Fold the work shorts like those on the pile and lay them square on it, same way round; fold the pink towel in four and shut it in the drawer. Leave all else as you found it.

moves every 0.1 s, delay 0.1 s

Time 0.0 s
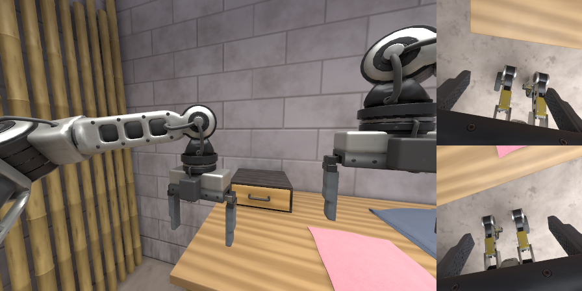C505 R557532298500600500592500462110e593490237 L492550319500600500592500462110e421507308 E522505

hold
E491510
E471536
E444569
E421597
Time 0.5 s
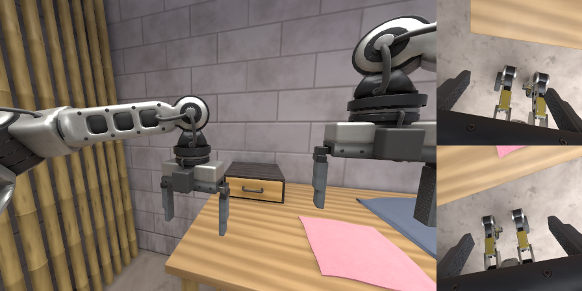C509 R553530301500600500595500467110e592488242 L486548318500600500595500468110e416505303 E518509

E413607
E422596
E447565
hold
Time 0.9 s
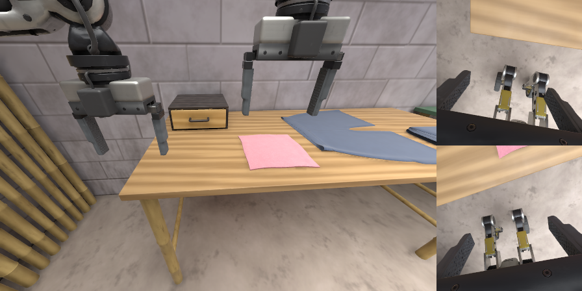C533 R525521316500600500600500501110e582479274 L456539310500600500600500501110e396495272 E499534

hold
hold
hold
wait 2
E499500
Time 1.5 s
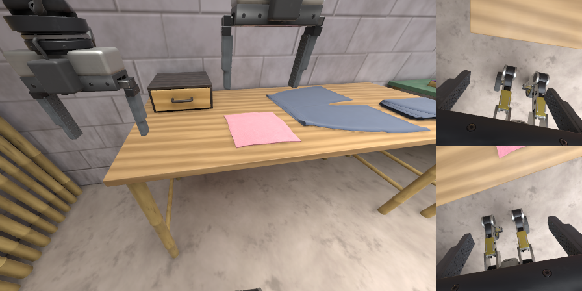C538 R519519318500600500600500508110e579477280 L451537307500600500600500508110e393494266 E495538

E485496
E457488
E424477
E400470
E394468
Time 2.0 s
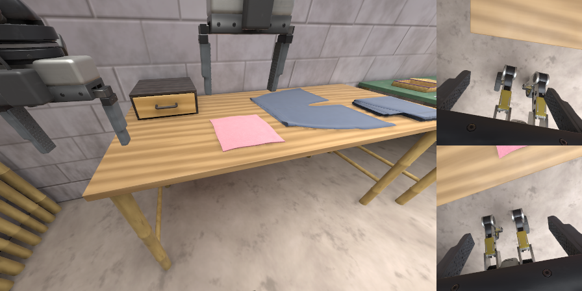C536 R506520320500600500598500521110e571478290 L441538299500600500598500522110e389495250 E487536

E409472
E441482
hold
hold
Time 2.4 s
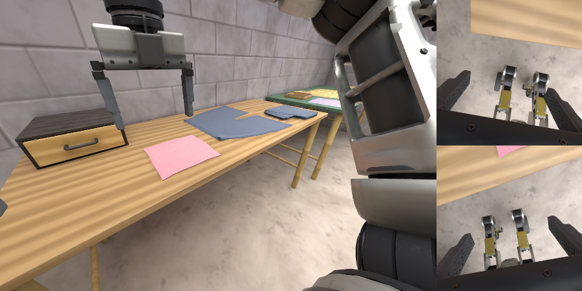C529 R471522315500600500582500558110e542481312 L418541270500600500582500558110e389497205 E464529

hold
hold
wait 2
E500502
E500518
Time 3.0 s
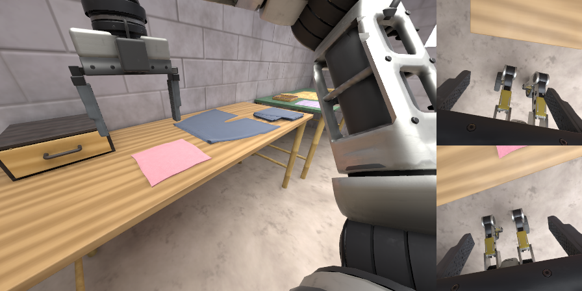C528 R467523313500600500579500561110e538481313 L416541267500600500579500561110e390498200 E462528

E500548
E500583
E500610
E500620
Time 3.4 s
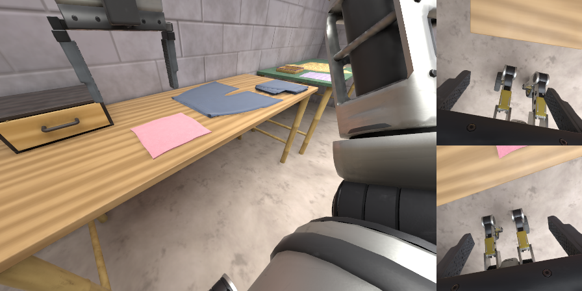C540 R467518315500600500579500561110e538476315 L416536269500600500579500561110e390493202 E462540

E500611
E500585
hold
hold
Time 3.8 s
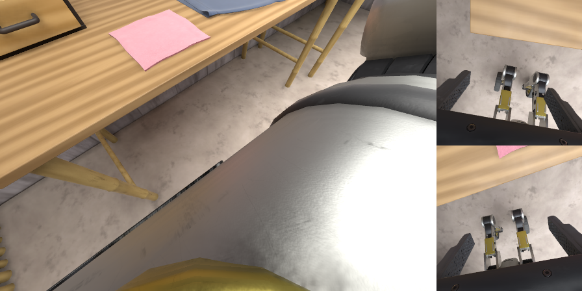C566 R467510321500600500579500561110e538468322 L416528275500600500579500561110e391485208 E462566

hold
hold
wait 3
B500500499
B500500494
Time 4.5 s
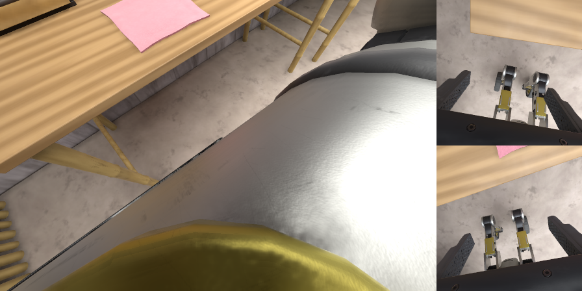C569 R467510322500600500579500561110e538468323 L416528276500600500579500561110e391485209 E462569

B500500485
B500500476
B500500468
R501500500 B500500460
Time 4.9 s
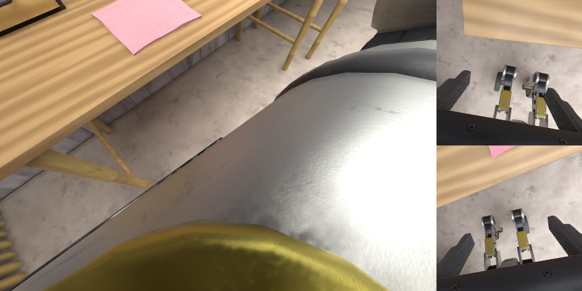C569 R467510322500600500579500561110e537468323 L416528276500600500579500561110e391485208 E462569

L500500501 B500500451
L501500501 B500500444
B500500438
B500500433
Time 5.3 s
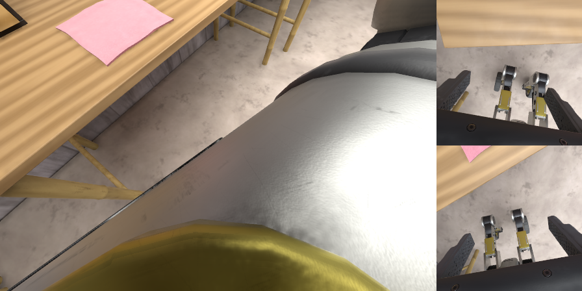C569 R467510322500600500579500561110e536468323 L416528276500600500579500561110e391484207 E462569

B500500428
R501500501 B500500423
B500500420
B500500418
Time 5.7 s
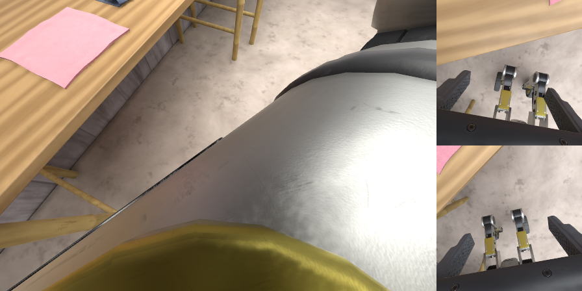C569 R468510323500600500579500561110e536468324 L416528276500600500579500561110e391484206 E462569

B500500416
L500500501 B500500416
B500500417
L500500500 B500500418
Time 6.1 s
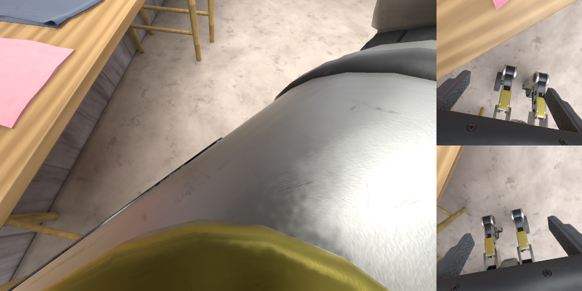C569 R468510323500600500579500561110e536468324 L416528276500600500579500561110e391484206 E462569

B500500420
B500500424
B500500428
B500500433
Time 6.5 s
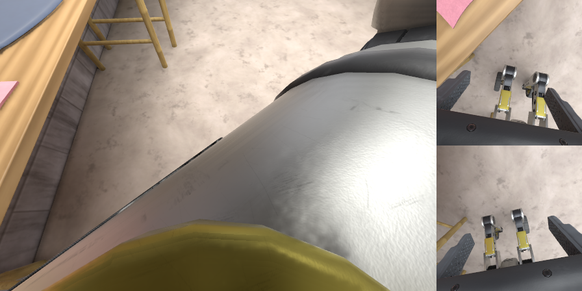C569 R468510323500600500579500561110e536468324 L416528276500600500579500561110e391484207 E462569

B500500439
B500500446
R499500499 B500500453
L500500499 B500500461
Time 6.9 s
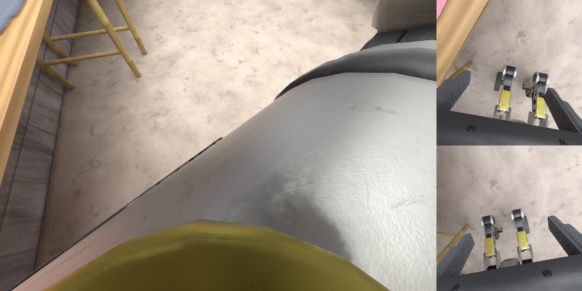C569 R468510323500600500579500561110e537468323 L416528276500600500579500561110e391484208 E462569

B500500469
B500500477
R499500500 B500500486
L499500499
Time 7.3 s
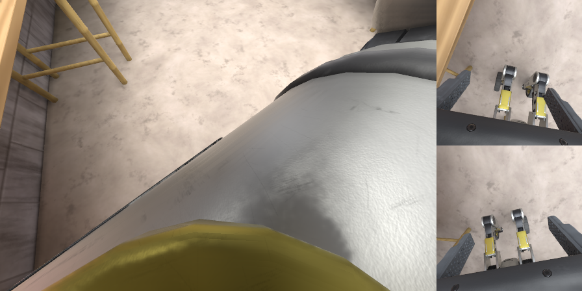C569 R467510322500600500579500561110e538468323 L416528276500600500579500561110e391484209 E462569

B503500500
B509500501
B516500500
B522500499
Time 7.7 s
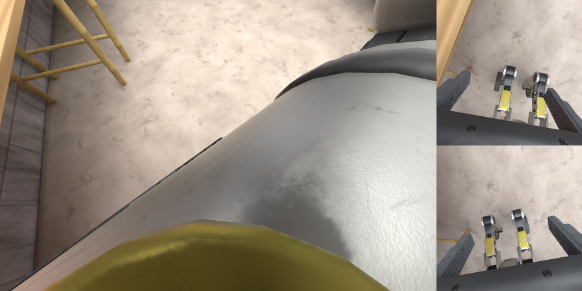C569 R467509322500600500579500561110e539468322 L416528276500600500579500561110e391485209 E462569

B527500499
B533500500
B538500500
B544500500
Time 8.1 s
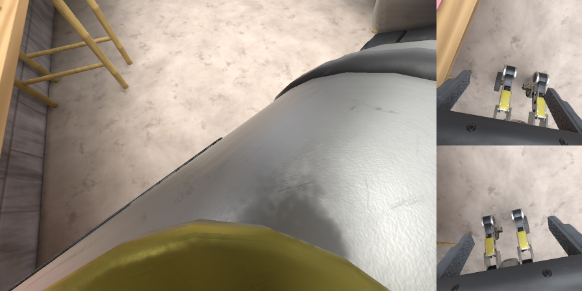C569 R467509322500600500579500561110e539468321 L416528276500600500579500561110e392485208 E462569

B549500500
B553500500
B557500500
B561500500
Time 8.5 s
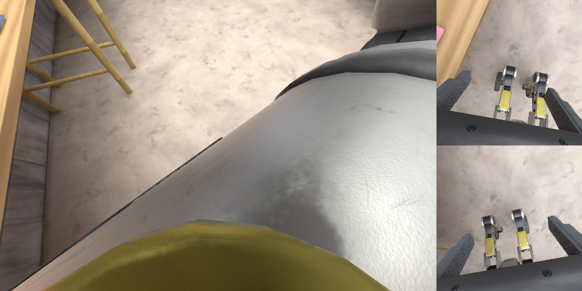C569 R467510322500600500579500561110e540468320 L416528276500600500579500561110e392485207 E462569

B564500500
B567500500
B570500500
B572500500
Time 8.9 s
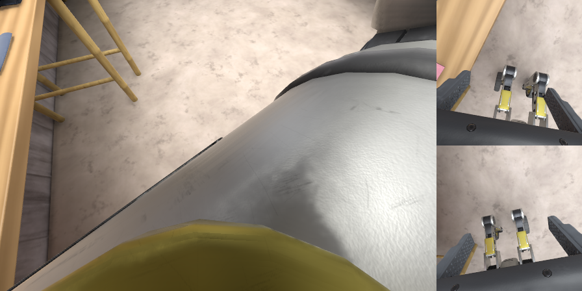C569 R467509322500600500579500561110e540468320 L416528276500600500579500561110e393485206 E462569

B574500500
B575500500
B575500500
B575500499
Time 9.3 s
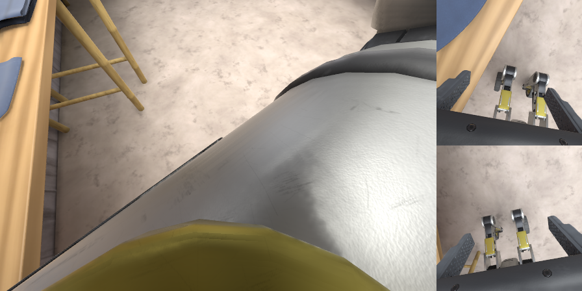C569 R467510322500600500579500561110e541468319 L416528276500600500579500561110e393485206 E462569

B575500499
B574500500
B572500500
B570500500
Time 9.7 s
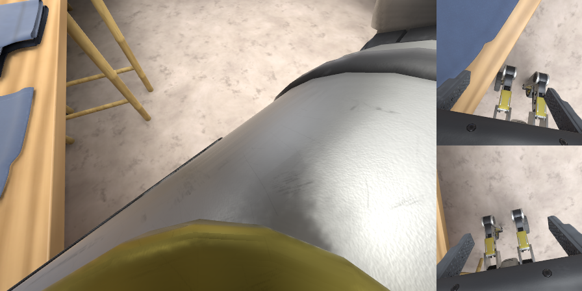C569 R467510322500600500579500561110e541468320 L416528276500600500579500561110e393485206 E462569

B568500500
B565500500
B562500500
B558500500
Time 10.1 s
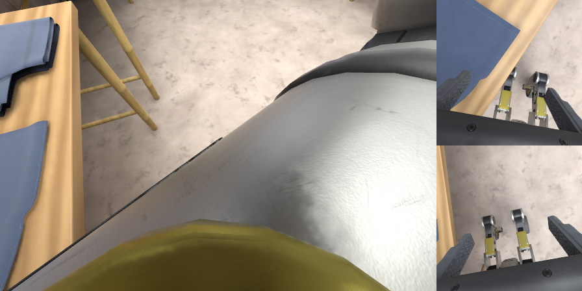C569 R467510322500600500579500561110e540468320 L416528276500600500579500561110e393485207 E462569

B554500500
B549500500
B545500500
B540500500
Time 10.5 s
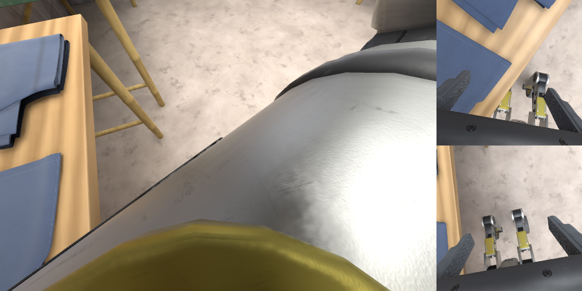C569 R467510322500600500579500561110e540468321 L416528276500600500579500561110e392485207 E462569

B534500500
B528500500
B523500500
B517500500
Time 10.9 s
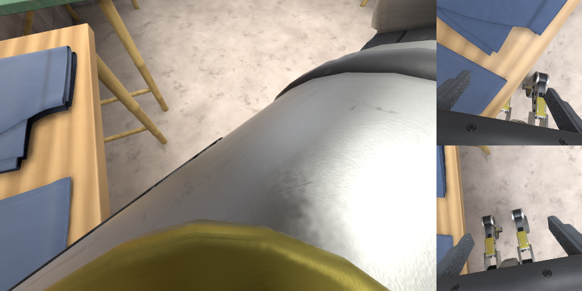C569 R467510322500600500579500561110e539468322 L416528276500600500579500561110e391485208 E462569

B511500500
hold
B501500503
B499500510
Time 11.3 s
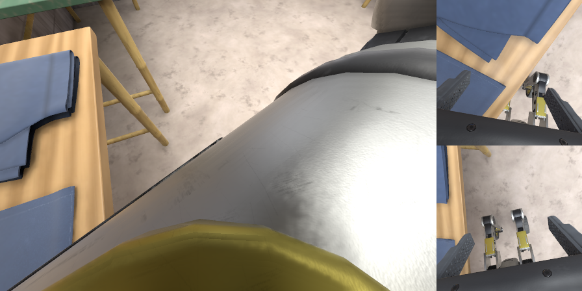C569 R467510322500600500579500561110e538468323 L416528276500600500579500561110e391485209 E462569

B500500519
B500500527
R499500500 B500500535
B500500543
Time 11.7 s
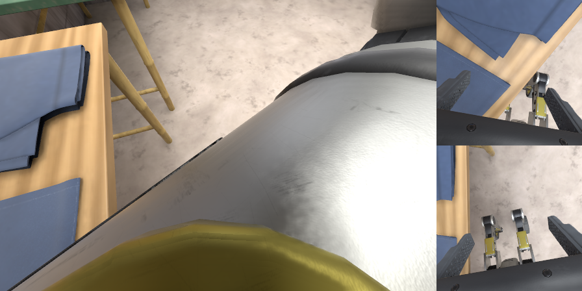C569 R467510322500600500579500561110e539468322 L416528276500600500579500561110e390485211 E462569

B501500550
L499500499 B501500556
B500500562
R500500499 B500500567
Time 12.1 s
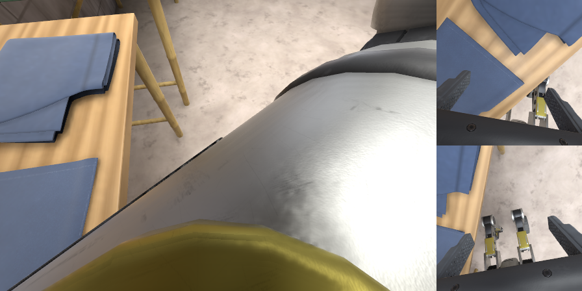C569 R467510322500600500579500561110e540468322 L416528275500600500579500561110e390485212 E462569

B500500572
R499500500 B500500576
B500500580
B500500582
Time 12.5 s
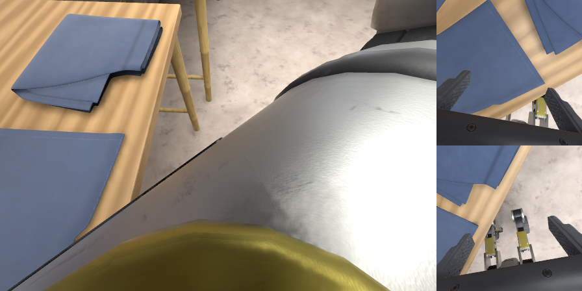C569 R467510322500600500579500561110e541468322 L416528275500600500579500561110e390485212 E462569

B500500584
B500500585
B500500585
B500500584
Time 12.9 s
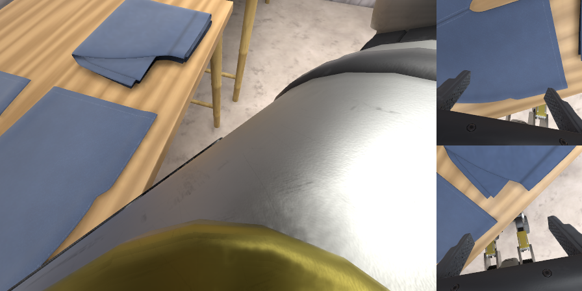C569 R467510322500600500579500561110e541468321 L416528275500600500579500561110e390485213 E462569

B500500582
B500500579
B500500576
B500500573
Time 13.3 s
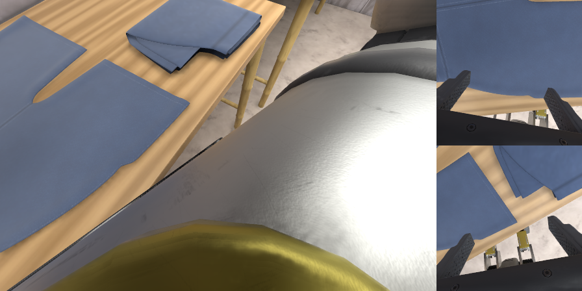C569 R467510322500600500579500561110e540468322 L416528275500600500579500561110e390485212 E462569

B500500568
B500500562
B500500556
B500500550
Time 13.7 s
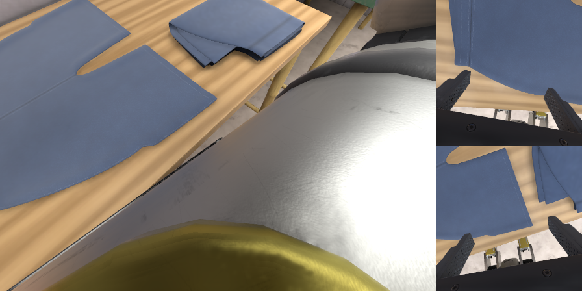C569 R467510322500600500579500561110e540468322 L416528275500600500579500561110e390485211 E462569

R501500500 B500500543
B500500536
L501500501 B500500528
B500500519
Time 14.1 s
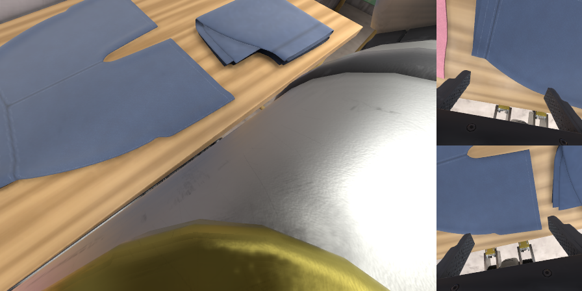C569 R467510322500600500579500561110e539468322 L416528275500600500579500561110e390485210 E462569

B500500511
R501500501
hold
hold
